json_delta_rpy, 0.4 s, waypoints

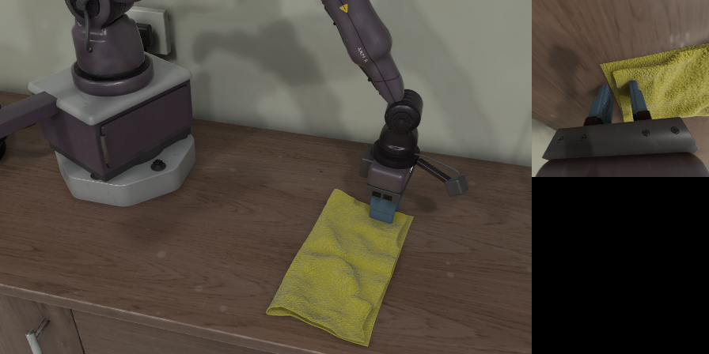R 428 182 818, -1 2 -100, 23 -97 -2, 28. Camera 700 -470 1392, -50 62 -61, 77 64 2

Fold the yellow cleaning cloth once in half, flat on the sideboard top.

{"arm": {"position": {"x": 1.1, "y": -4.9, "z": -3.1}, "rotation": {"roll": 0.0, "pitch": 0.0, "yaw": -0.1}, "grip": 0.20}}
